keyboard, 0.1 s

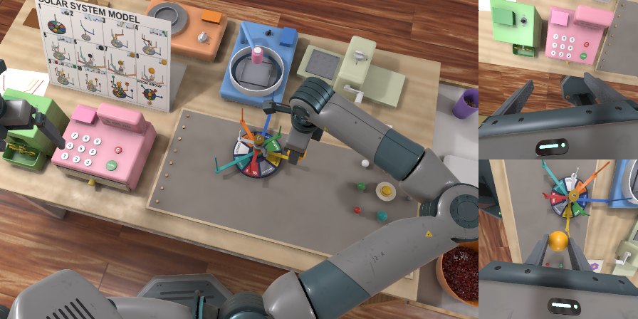R 141 971 414, 1 100 0, 39 0 92, 48. L -494 873 390, 0 100 0, 100 0 4, 128. Base. Camera 1177, -1 93 37, 100 1 0

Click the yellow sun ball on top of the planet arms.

R> a21 f2 w15 x10
